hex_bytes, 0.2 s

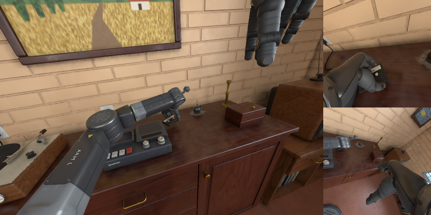R 155 11 196, 0 100 0, 51 0 86, 96, tips 15 -12 123, 21 106 124, 4 106 125, -13 107 122, -28 104 102. L 41 345 604, 26 94 22, 64 0 -77, 39, tips 15 -10 124, 15 -84 125, 6 -45 63, -10 -43 56, -22 -42 51. Camera 399, -5 41 91, 99 11 0

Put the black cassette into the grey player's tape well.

8017F37FE8008008000008008008008008008008008008008008008008008008008067FE7B67F97F47FDBF4800800800800800800800800800800800800800800800
